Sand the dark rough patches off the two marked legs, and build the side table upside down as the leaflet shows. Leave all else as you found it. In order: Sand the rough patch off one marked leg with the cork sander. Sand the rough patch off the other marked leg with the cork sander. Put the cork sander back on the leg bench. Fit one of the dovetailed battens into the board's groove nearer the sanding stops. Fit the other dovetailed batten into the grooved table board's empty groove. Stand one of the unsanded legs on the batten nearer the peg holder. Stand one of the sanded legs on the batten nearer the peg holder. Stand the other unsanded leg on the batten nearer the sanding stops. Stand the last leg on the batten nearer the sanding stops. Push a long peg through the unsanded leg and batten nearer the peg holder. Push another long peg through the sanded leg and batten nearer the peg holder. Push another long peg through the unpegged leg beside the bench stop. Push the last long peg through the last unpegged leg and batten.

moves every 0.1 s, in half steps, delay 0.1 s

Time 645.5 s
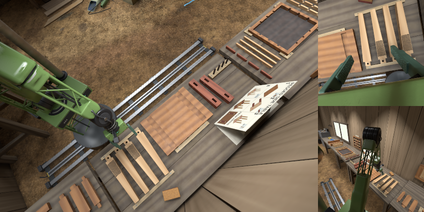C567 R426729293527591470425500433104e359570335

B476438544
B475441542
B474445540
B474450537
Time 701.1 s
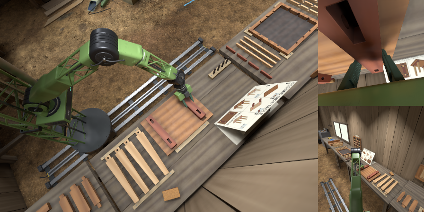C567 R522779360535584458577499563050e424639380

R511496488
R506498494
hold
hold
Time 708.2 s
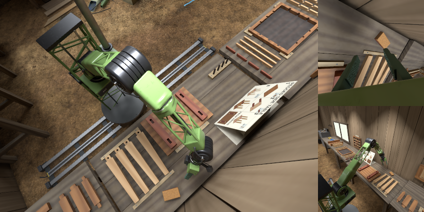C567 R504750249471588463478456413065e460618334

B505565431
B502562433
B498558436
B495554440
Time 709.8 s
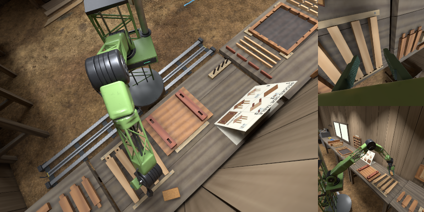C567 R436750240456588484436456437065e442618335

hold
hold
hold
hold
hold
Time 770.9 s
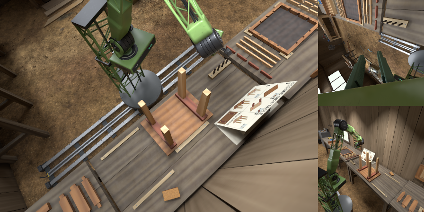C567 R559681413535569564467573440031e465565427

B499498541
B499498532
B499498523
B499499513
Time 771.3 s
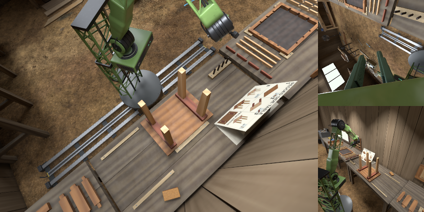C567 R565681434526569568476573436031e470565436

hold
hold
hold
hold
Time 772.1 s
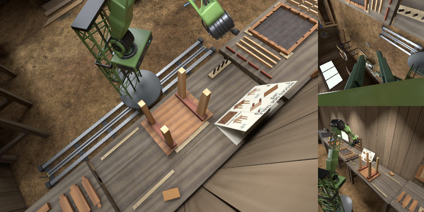C567 R566683437526568568480573435031e472565436

R501568480488492474500
R499578477486490471500
R499582477481488472500
R501584476478488474500
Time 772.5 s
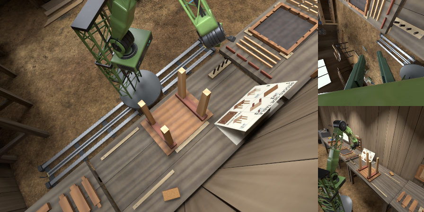C567 R566697433535568565498570428031e477569431

R502582477476486475500
R499584477475486476500
R499582477474486479500
R498580479472484483500
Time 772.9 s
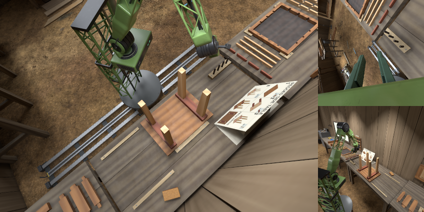C567 R566716428542571557518555418031e485574425

R501580480471482485500
R502578482472480487500
R501576483472480490500
R500574486472480490500
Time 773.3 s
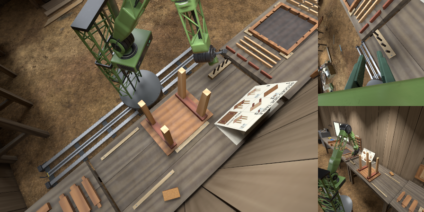C567 R566733423544576548535534413031e494581419

R502572489471478493500
R505570489472476494500
R507564496475476495500
R506558498478478495500
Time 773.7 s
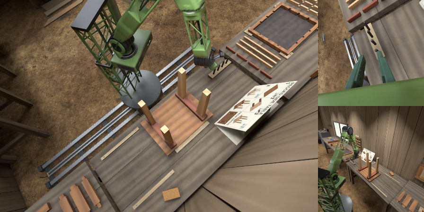C567 R566749421542582538551513415031e504589417

R507544500482484498500
R507530503487488499500
R504514502
R503506501497498499500
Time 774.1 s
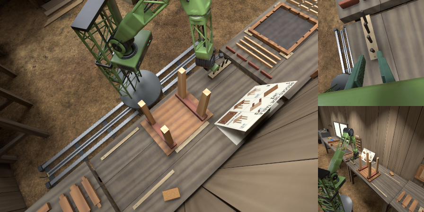C567 R568759421539586533563501422031e512595417

hold
hold
hold
R503506501
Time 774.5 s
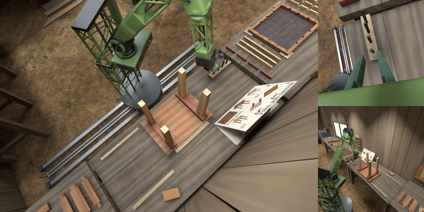C567 R568760421539587532563500423031e513595417

R505514504
R510522508
R512528511
R515532512
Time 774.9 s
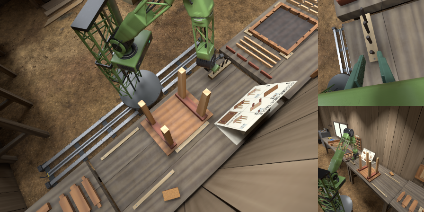C567 R570764422539587532563500423031e515597417

R514532510
R513526508
R510520508
R506514506
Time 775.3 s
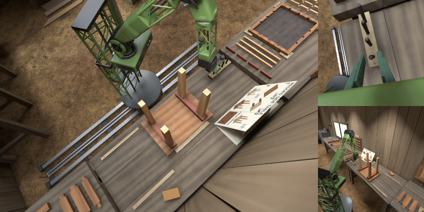C567 R573770424539587532563500423031e521603417

R504508502
hold
hold
R500500500500500500469
hold
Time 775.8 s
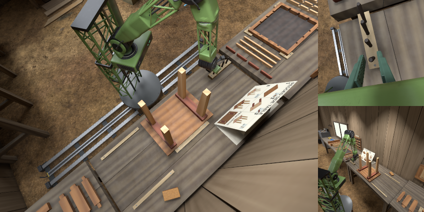C567 R573771425539587532563500423031e523605417

hold
hold
hold
hold
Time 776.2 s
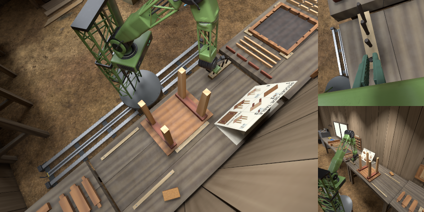C567 R573771425539587532563500423011e523605417

hold
hold
R500496500
R500490500
R500476500498500501500
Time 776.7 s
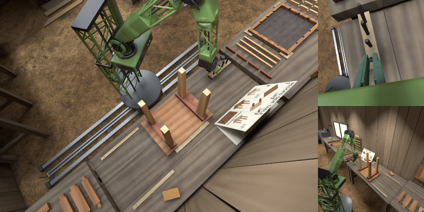C567 R573771425539587532563500423010e523604417

R499464498
R498458494496500505500
R498458489494500509500
R496468483490500514500
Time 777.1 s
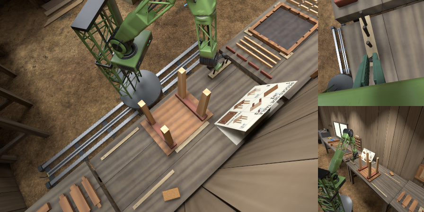C567 R573763424536588530563500423010e518598420

R495478474487500516500
R495492470487500516500
R495498470487500516500
R496504469487500516500
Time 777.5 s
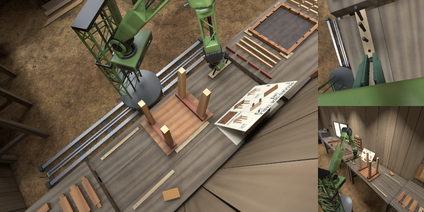C567 R572759418526594522563500423010e514593423

R495506470488500515500
R495508467488500515500
R494508468487500516500
R494510468487500516500
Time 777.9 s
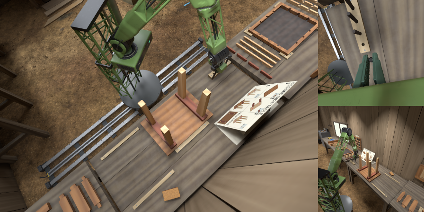C567 R571760411515598513564501423010e515594424

R492510467487500516500
R492512462485500517500
R493514459483500521500
R492516455481500522500
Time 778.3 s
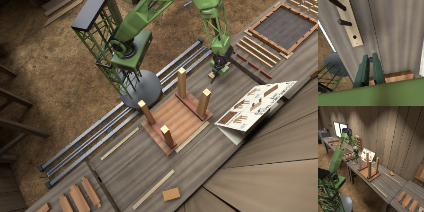C567 R569763404502600503564500423010e518597423

R491516451478500524500
R488518446477500527500
R489518443475500528500
R489518443475500528500
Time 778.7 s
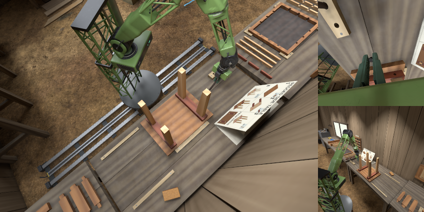C567 R567766392484598487563500423010e524603423

R488518446474500529500
R487520444475500531500
R487520444475500531500
R487520447476500530500
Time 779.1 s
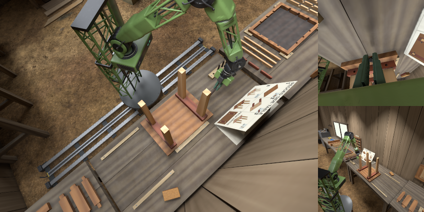C567 R565770380463588470563500423010e533613421

R485520448476500530500
R483520449475500528500
R484522451475500528500
R483522456476500530500
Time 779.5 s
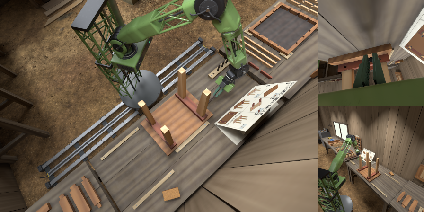C567 R562775369446572456563500422010e543626418

R483522459478500529500
R482518469481500522500
R485514477487498516500
R490508488492498510500
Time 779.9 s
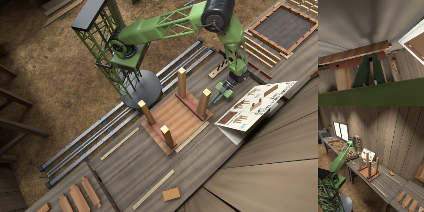C567 R558779360434553447563500422010e551641414

R494506494
hold
hold
R500500500
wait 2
R499500498
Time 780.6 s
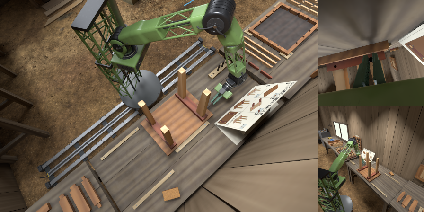C567 R557780359433550445563500423010e552644413

R496500498
R492500496
R490500492
R485500488
